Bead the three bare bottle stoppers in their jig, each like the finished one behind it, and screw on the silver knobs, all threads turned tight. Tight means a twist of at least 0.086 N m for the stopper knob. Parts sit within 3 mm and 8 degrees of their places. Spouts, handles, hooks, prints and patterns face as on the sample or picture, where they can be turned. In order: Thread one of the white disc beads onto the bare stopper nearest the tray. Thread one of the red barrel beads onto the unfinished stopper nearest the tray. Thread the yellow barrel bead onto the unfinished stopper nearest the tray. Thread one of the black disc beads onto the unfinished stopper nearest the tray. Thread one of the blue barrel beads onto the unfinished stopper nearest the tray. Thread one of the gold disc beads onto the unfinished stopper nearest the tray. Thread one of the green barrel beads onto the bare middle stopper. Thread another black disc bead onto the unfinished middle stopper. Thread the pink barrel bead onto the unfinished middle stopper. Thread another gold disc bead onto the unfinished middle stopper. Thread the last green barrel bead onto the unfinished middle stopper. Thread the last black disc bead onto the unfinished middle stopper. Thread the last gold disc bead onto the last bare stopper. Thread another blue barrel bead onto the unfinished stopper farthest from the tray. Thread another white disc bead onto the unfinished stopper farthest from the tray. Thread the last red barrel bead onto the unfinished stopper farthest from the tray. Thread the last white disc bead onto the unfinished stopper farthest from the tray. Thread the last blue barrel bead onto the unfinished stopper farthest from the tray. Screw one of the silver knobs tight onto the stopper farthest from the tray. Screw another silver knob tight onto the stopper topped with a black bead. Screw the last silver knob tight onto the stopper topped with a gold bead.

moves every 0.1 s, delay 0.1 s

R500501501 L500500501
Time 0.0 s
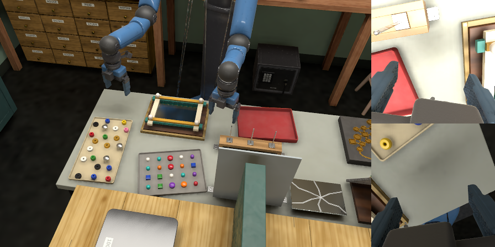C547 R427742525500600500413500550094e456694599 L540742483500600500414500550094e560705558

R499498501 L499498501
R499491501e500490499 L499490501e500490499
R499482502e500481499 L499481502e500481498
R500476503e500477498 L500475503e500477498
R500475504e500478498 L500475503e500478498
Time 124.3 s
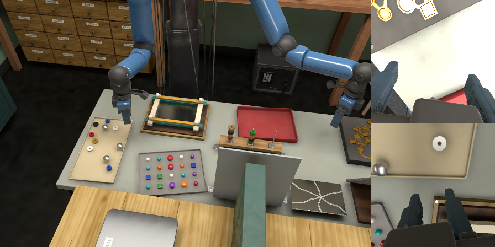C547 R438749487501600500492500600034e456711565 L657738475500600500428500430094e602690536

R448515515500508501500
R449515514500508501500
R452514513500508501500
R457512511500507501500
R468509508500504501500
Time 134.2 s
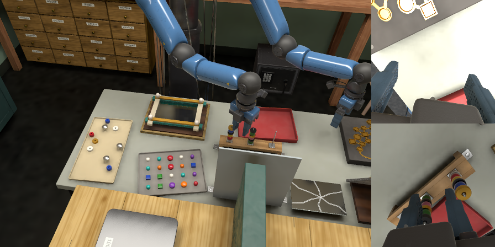C547 R550730453500600500425500566034e498685514 L657738475500600500428500430094e602690536

R446499499499494500500
R445502502497494499500
R445505503495494498500
R446506504495494498500
R446507506496495499500
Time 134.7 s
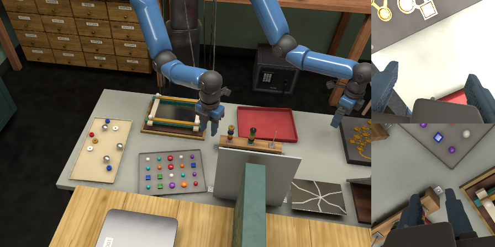C547 R520730452503600495418506557034e480698521 L657738475500600500428500430094e602690536

R446509507497495500500
R447510507498494501500
R447511507499494502500
R447511508500495503500
R447512509501495503500
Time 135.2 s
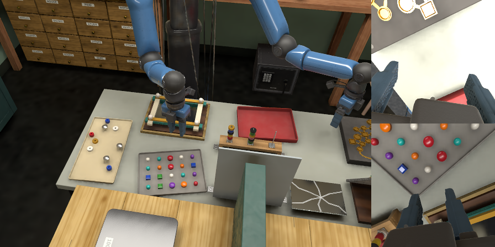C547 R491735456504600491412507547034e465706533 L657738475500600500428500430094e602690536

R448513510502494503500
R448513510503494502500
R448513510503494502500
R448514511504495502500
R448515511504495502500
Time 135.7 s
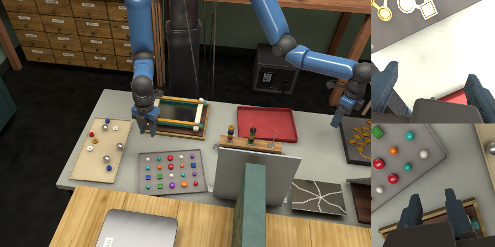C547 R462742461501600496407502537034e456709541 L657738475500600500428500430094e602690536

R448514511503494501500
R448515512501494501500
R449516512500495501500
R449516512500495501500
R449516512500494500500
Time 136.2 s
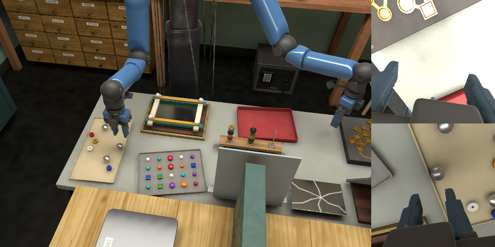C547 R434750467500600500404501527034e451710546 L657738475500600500428500430094e602690536

R449516511500494500500
R452516510500495501500
R457515509500495501500
R469511506
R481506504500499501500
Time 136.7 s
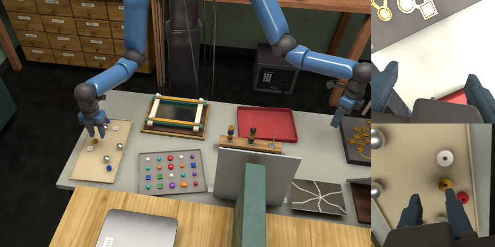C547 R409758472501600500402501518034e446709545 L657738475500600500428500430094e602690536

R491503502
hold
hold
hold
hold
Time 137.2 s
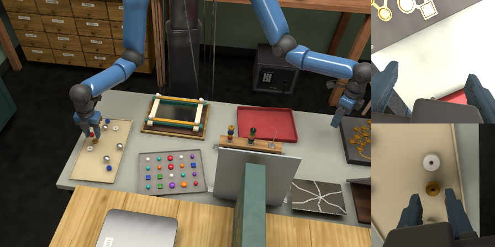C547 R405759472500600500401500517034e445709544 L657738475500600500428500430094e602690536

hold
R500506502
R500511502
R500515502
R500517501
R500515501
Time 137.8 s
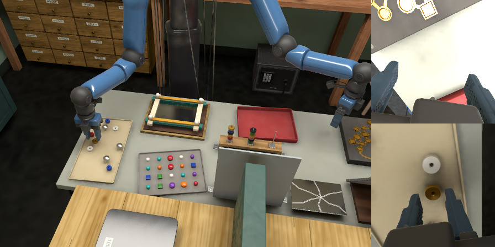C547 R405763473500600500401500517034e445709545 L657738475500600500428500430094e602690536

R500511501
R500506502
hold
hold
R500500501500500500482
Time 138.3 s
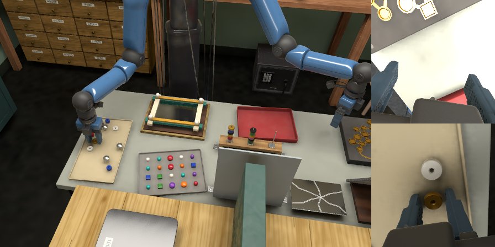C547 R405768473500600500401500517034e445709545 L657738475500600500428500430094e602690536

hold
hold
hold
hold
hold
R500497502
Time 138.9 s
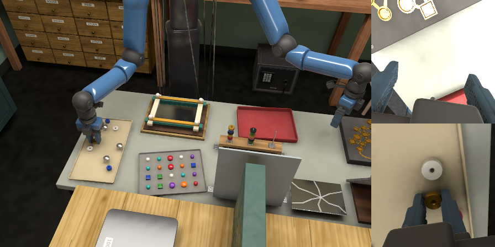C547 R406768472500600500401500517024e445709545 L657738475500600500428500430094e602690536

R500491502500500500490
R503481501
R508470500
R514461500
R520456500
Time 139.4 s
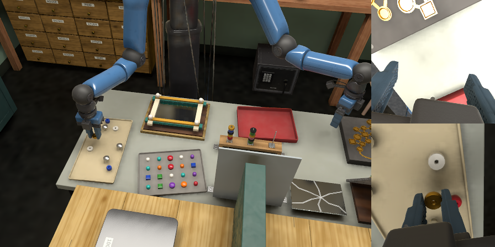C547 R408757472500600500401500517024e446709545 L657738475500600500428500430094e602690536

R526456500497500501500
R531459499491500503500
R535466499488500503500
R537474499490499502500
R532484498493499500500
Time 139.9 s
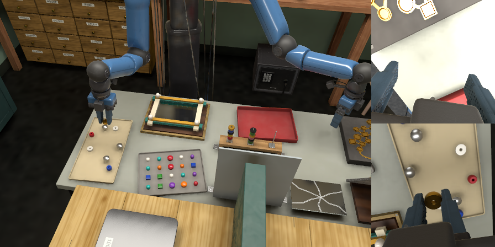C547 R424735471495599487402497517024e450710549 L657738475500600500428500430094e602690536

R522493498496500499500
R512499500
hold
R500501501
hold
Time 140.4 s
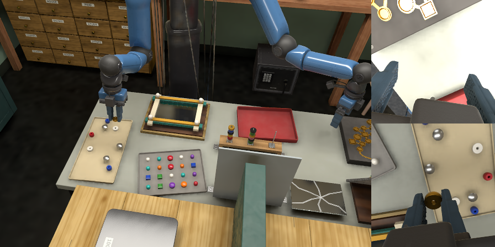C547 R433732470495598482401499517024e453711553 L657738475500600500428500430094e602690536

hold
R500499501 L500498502
R500492501e498490490 L499491502e504483491
R499485501e498482491 L499484502e504475491
R499482501e499479491 L499482502e504472491
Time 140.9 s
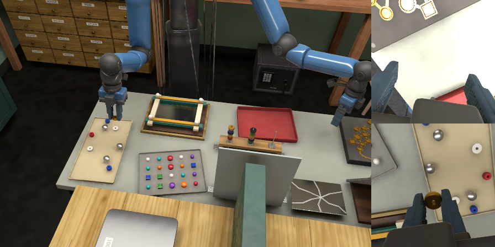C547 R433729470495598482401498517024e452709552 L657735475500600500428500430094e602688536

R499486502e499483491 L499486503e504476491
R500493502e498490491 L499492502
R500499502
hold
hold
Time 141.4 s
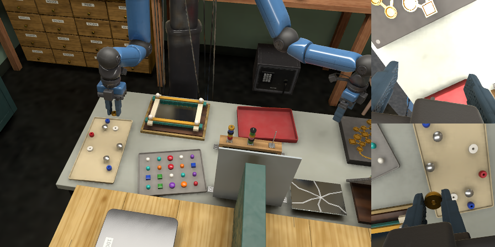C547 R433724470496598482401499517024e453702553 L657730475500600500428500430094e602682536

hold
hold
B498503507
B495508521
L501500503500500500500 B491514537
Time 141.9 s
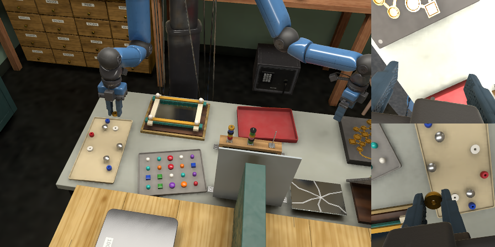C547 R435724469496598483401499516024e453703553 L659730478500600500429500429094e602682537

B487519550
B484523560
B482524566
B482524566
B484522561
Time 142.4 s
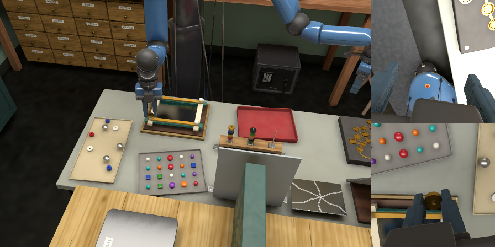C547 R472724468499598482400498494024e470703553 L690731524500600500446500416094e619682566

B485519555
B487515543
B493509524
L510508501
hold
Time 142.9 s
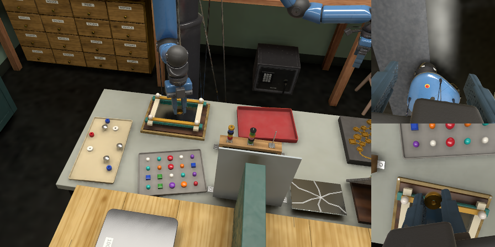C547 R497724473503598482402499479024e485702555 L703729562500600499460499408094e631680595

hold
hold
L496498501
hold
hold
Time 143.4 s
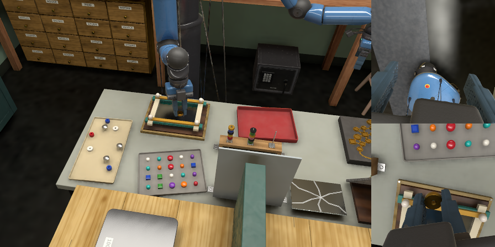C547 R496724471503598482402499479024e485702555 L702729559501600500459500409094e632679595

hold
hold
hold
R502499500499500499500
R509496500499500498500
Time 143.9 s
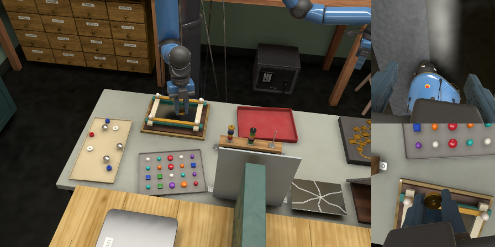C547 R497724471502598482402499479024e485702555 L703730560500600500460500409094e632680595

R524498499500502498500
R538501497502504498500
R548503494503505497500
R552504492504506497500
R552505492504506498500
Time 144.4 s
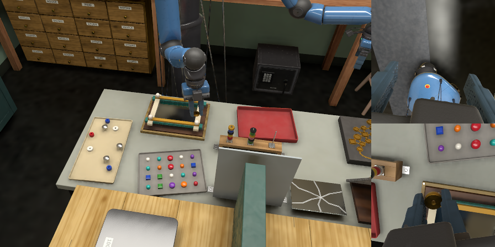C547 R515724469506599484401503486024e488702549 L703730560500600500460500409094e632680595

R551505493505506499500
R551504493506506500500
R551504493506506501500
R552504493507506503500
R552505493507507504500
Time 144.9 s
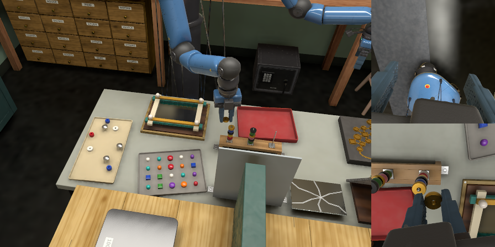C547 R542727463503600495400503498024e501696535 L703730560500600500460500409094e632680595

R552505493504507502500
R551505493501506500500
R551505493500506499500
R550504493500506499500
R547504494499506499500
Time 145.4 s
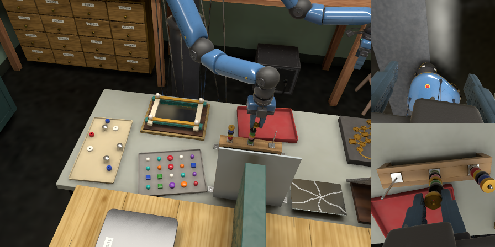C547 R571729459500600501401500510024e519685522 L703730560500600500460500409094e632680595

R542504494499506499500
R530504496
R518502498
R507501500500501500500
hold
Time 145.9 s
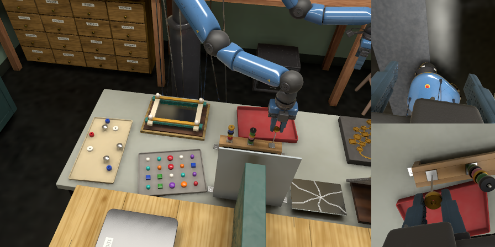C547 R588731456500600500401500517024e532672515 L703730560500600500460500409094e632680595

hold
hold
hold
hold
R501500502
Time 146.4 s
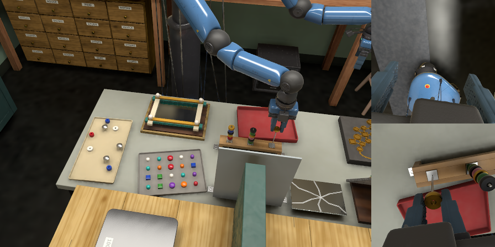C547 R588731456500600500402500517024e533671515 L703730560500600500460500409094e632680595

R501500503
R501500503
hold
hold
R500503502
R500506502499499500500
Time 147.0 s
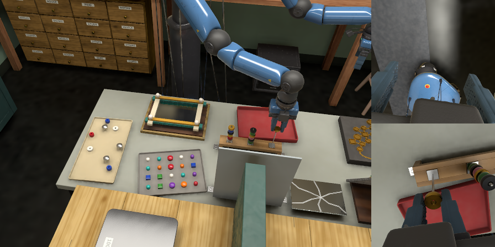C547 R588731456500600500402500517024e533671515 L703730560500600500460500409094e632680595

R500507502
R500508502
R500511502
R500516502
R500524502
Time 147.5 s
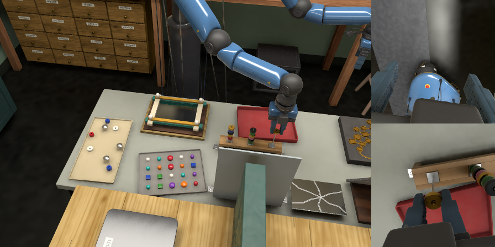C547 R588735456500600500401500516024e533671515 L703730560500600500460500409094e632680595

R500531502
R499532502
R499529502499500499500
R499520502498500498500
R499512503498500498510
